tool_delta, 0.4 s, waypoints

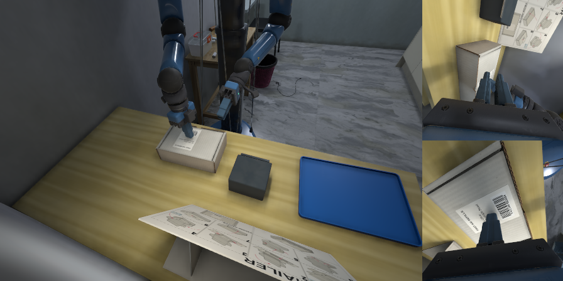R -125 540 520, 11 99 -9, 56 1 83, 0. L 2 503 579, -45 42 -79, -13 -91 -40, 14. Base. Camera 635, -6 75 66, 100 7 0

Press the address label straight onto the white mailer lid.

R509528511500500500500 L500500499500500500500 B500500500
